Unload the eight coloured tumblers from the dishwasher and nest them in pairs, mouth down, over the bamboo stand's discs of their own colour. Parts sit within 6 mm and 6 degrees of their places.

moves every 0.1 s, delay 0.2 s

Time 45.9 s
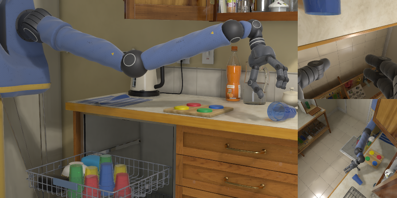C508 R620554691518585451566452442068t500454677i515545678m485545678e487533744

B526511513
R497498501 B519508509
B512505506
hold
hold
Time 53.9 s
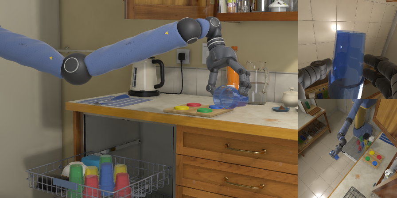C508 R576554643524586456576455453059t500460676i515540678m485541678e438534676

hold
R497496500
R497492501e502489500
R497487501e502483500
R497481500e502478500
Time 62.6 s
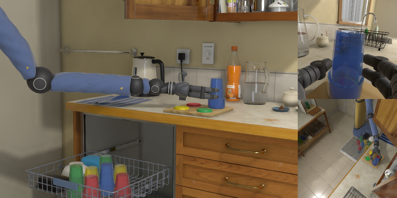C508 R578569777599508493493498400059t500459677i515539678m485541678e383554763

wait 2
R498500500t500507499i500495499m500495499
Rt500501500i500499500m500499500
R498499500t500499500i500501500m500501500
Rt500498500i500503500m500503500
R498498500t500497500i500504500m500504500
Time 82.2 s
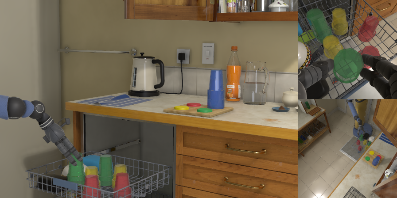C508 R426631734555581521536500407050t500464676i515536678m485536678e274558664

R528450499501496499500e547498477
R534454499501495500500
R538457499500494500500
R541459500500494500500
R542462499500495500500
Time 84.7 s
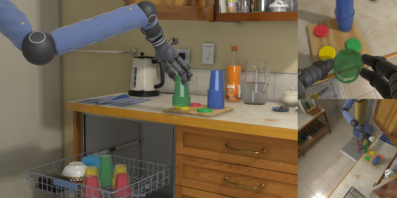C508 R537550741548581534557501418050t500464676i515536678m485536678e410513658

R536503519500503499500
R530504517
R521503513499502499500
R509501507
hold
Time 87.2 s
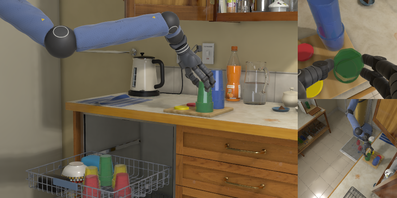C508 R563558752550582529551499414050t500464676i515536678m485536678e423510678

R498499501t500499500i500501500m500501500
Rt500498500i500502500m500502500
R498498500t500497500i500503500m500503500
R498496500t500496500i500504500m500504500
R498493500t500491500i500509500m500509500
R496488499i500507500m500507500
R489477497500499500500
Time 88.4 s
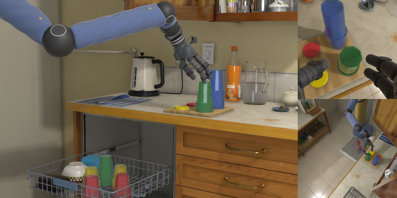C508 R555548751550581530554499416071t500453676i515546678m485546678e421510672

R447520505501494499500e465530484
R449523506501495499500
R450528507502497499500
R452529508
R453531510501500499500
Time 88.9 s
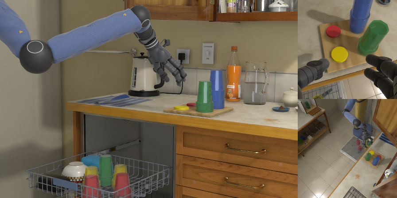C508 R530552752549579537562499421071t500453676i515546678m485546678e402524661

R455531511501501499500
R455533511502502499500
R456534511502502499500
R456535512501502499500
R457534513501503499500
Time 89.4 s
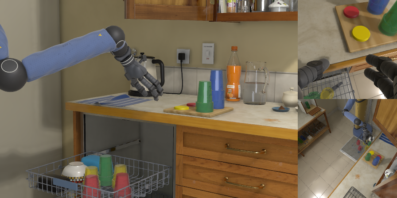C508 R506568756550577539562499421071t500453676i515546678m485546678e379541657

R458535514501504499500
R460536513501504498500
R460537513501504498500e449518502
R460537513501504498500e451514501
R461538514501505499500e453512503
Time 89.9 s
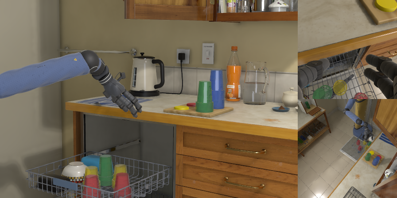C508 R482589763554576537557500418071t500453676i515546678m485546678e353554659

R462539514501505499500e456511504
R464541514501504498500e460509503
R466542513500504498500e465507504
R470544511500504498500e472506507
R476545509501504499500e478506508
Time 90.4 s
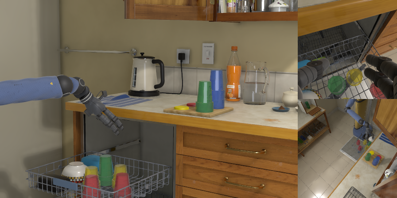C508 R462611770558574534550500413071t500453676i515546678m485546678e330561660

R484539506e487505508
R493529503500501499500e495504506
R497516501
hold
hold
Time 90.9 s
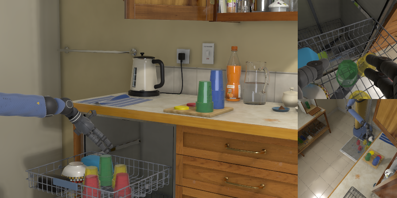C508 R452631774560573531546500411071t500453676i515546678m485546678e320564664

hold
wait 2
R500498500
hold
R500498500
hold
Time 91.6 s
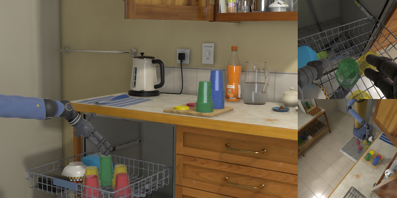C508 R452633774561573531545500411071t500453676i515546678m485546678e319564664

hold
hold
R499508500
R500518500t500501500i500499500m500499500
R500524500t500504500i500497500m500497500
R500524500t500503500e503502505
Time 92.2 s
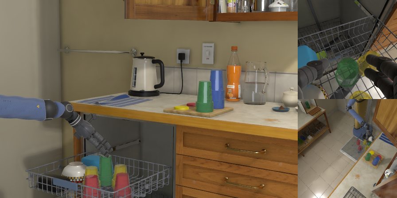C508 R452636774561573531545500411071t500453676i515546678m485546678e320564665

R499522500t500511500i500489500m500489500
R499516500t500512500i500488500m500488500
R499508500t500507500i500493500m500493500
R499502500t500501499i500500499m500499499
Rt500504499i500499499m500497499
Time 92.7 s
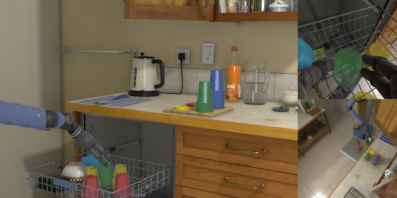C508 R453647775561573531545500411052t500462677i515536678m485537679e320566668

Rt500508498i500496499m500494498
hold
Rt500510498i500493499m500491499
R499497500i500493499
R499485500
R499471500500501500500e500496493
R499456500500503500500e499496492
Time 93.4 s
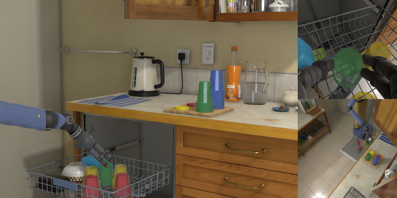C508 R453648775561573531545500411051t500463676i515536678m485537678e320566668

R500448500500504500500e498497494
R504444497500503500500e502497494
R509445494e507496492
R515447489e511495492
R520449486500499499500e514495493
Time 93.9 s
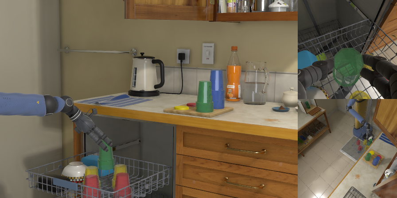C508 R454626774562573528541500409051t500463676i515536678m485537678e319564665

R524451484500498499500e518496495
R526453482500498499500e523497497
R528455480500497500500e528496498
R530456480501497500500e533494499
R532457480501497500500e539491497
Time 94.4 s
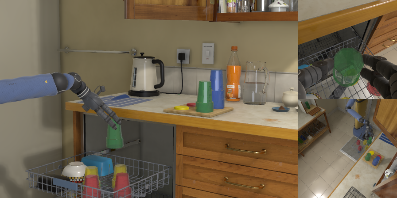C508 R465600766562573529543499410051t500463676i515536678m485537678e327562662

R533459480500497500500e543488495
R534458480500497500500e546484493
R535459481500497500500e547481491
R535460481500497500500e548479490
R535460482500497500500e547476490
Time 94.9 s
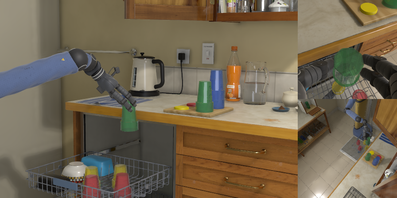C508 R480580756561572533547500412051t500463676i515536678m485537678e347557660

R535459483500497500500e546474491
R536459483500498500500e545472492
R537460484500498500500
R538460486500498500500
R538460488499498500500
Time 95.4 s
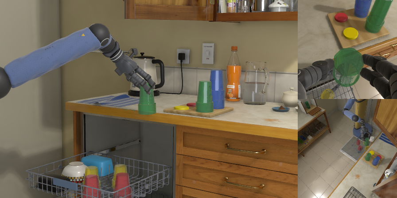C508 R502558746559572537552500415051t500463676i515536678m485537678e371544655

R538460489499498500500
R538460491500498500500
R539461493
R540462497499499500500
R542463501
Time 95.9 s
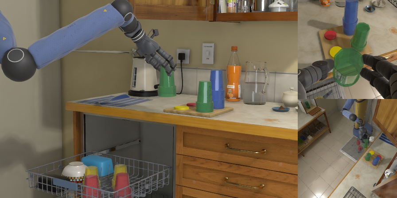C508 R521540740558572538555500417051t500463676i515536678m485537678e393528654

R542467507
R542472513500501500500e538462513
R539481518e533467515
R535489520499502500500
R530497522
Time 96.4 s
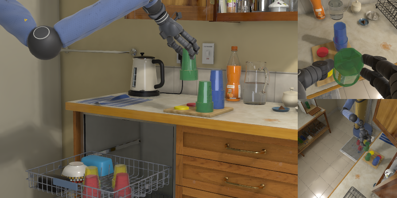C508 R547522742556573539556500417051t500463676i515536678m485537678e415508660

R525501520
R517504515
R506502508
R499499503
hold
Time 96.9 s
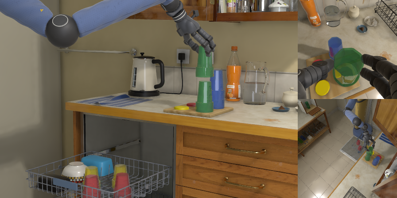C508 R563520752556574537555500417051t500463676i515536678m485537678e426500671

hold
hold
hold
R498499501
hold
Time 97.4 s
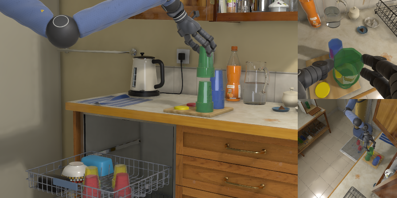C508 R563520753557573537555500417051t500463676i515536678m485537678e426500672

R497498500
hold
hold
R497508500
R496519499499500501500
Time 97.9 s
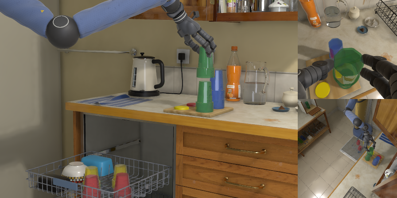C508 R563521753557573537555500417051t500463676i515536678m485537678e426501672

R496527499
R497529499
R497532500
R498530499
R498526499
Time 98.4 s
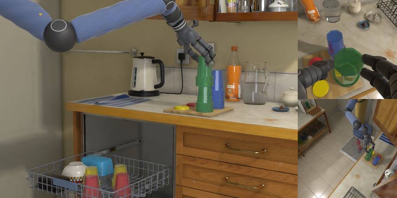C508 R562532753556574537555500417051t500463676i515536678m485537678e423505671

R498521500
R498514500
R498508500
R498503500
R498502500
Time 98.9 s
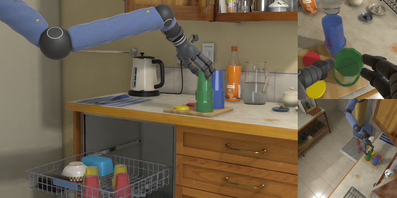C508 R562546752556574537555500417051t500463676i515536678m485537678e419511671

R498500500
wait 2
Rt500504499i500497499m500495499
Rt500499500i500499500m500499500
R498498500t500499500i500502500m500502500
Rt500498500i500503500m500503500
R498497500t500497500i500504500m500504500
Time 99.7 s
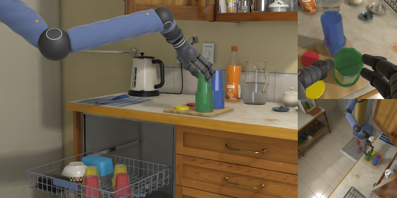C508 R562548752556574537555499417053t500462676i515536678m485537678e419512671

R498496500t500495500i500505500m500504500
R498492500
R496488500i500502500
R488478495e502491492
R478471490e497493486
R464474484499498501500e487503482
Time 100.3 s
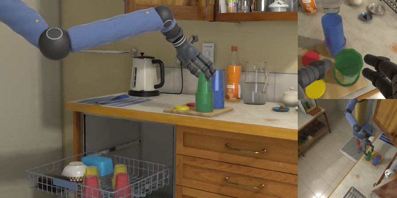C508 R562546752556574537555500416063t500457676i515542678m485542678e419511671

R452486483499496501500e479511478
R448499483500496501500
R448510485500496502500
R449518486499496502500
R450524487499495502500
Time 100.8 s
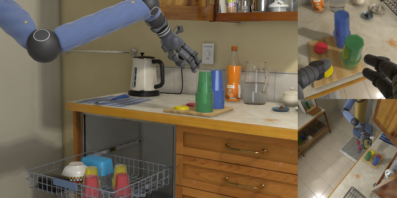C508 R543537745555575538558499418063t500457676i515542678m485542678e409514659

R451528488499496502500
R452531488499496502500
R453533489
R454535490500498502500
R456536491499498502500
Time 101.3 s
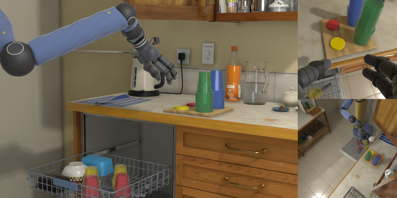C508 R520549738551576540563499422063t500457676i515542678m485542678e390526648

R457537491499498501500
R457537491499499501500
R457538492499499501500
R459538492
R460539492500500501500
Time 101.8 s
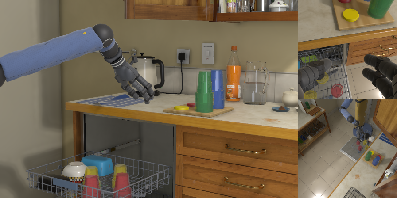C508 R494570732548578541566499425063t500457676i515542678m485542678e365538643

R460539492500500501500
R460540493499499501500
R460541492499499501500
R461541492
R463541493500499501500
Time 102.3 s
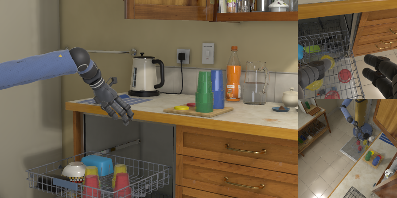C508 R473592728546579540566500425063t500457676i515542678m485542678e339547642

R464542494499499501500
R465544494499498501500
R467546494499497500500
R471547494499496500500
R475548495500494500500
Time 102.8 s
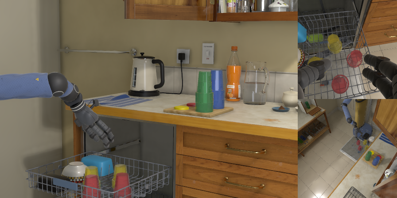C508 R454615724543580541568500427063t500457676i515542678m485542678e315552644

R484542497500494500500e495501501
R493532498499496500500
R498517500499498500500
R499505501500499500500
hold
